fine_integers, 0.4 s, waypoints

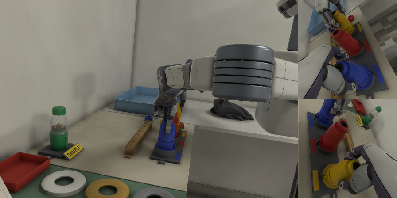R 446 -145 889, 1 0 -100, 62 78 1, 50, tips 14 15 124, 24 79 125, 6 80 125, -10 43 57, -22 41 52. L 451 93 889, 0 0 -100, -16 99 0, 50, tips 15 -13 124, 24 -78 125, 7 -78 125, -10 -43 57, -22 -42 52. Camera 374 938 1171, 17 -96 -21, -98 -20 9
44648,-14539,88871,10299,29612,81,4980,1395,1454,12440,2358,7887,12541,584,7982,12547,-1031,4268,5714,-2169,4102,5191,45095,9293,88905,-2586,31278,11,4995,1521,-1287,12439,2389,-7755,12518,664,-7811,12513,-1022,-4282,5677,-2188,-4152,5159

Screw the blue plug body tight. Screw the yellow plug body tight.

44692,-14450,88872,20201,24066,108,3517,1691,2899,12191,2291,7204,12445,614,7110,12361,-1026,4305,5567,-2189,4198,5123,45120,9244,88812,8897,30189,-20,3610,1327,-2620,12302,2332,-7171,12492,702,-7236,12429,-1020,-4286,5565,-2147,-4146,5163
